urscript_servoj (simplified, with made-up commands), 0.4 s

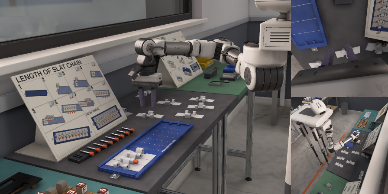R joints 57 94 -79 116 -82 97 -35, 673 12 78, 0 0 -100, 100 9 0, 35. Torso joints 617. Base. Camera 39 1139 477, 48 -83 -28, -87 -48 -5
servoj([0.9925, 1.6403, -1.3874, 2.0290, -1.4271, 1.6976, -0.6134])
rq_move(173)
set_torso([0.617])
set_base([0.000, 0.000, 0.0000])

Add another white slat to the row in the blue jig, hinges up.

servoj([1.0966, 1.6031, -1.4313, 1.9095, -1.4899, 1.6872, -0.8711])
set_base([0.000, 0.000, 0.0002])
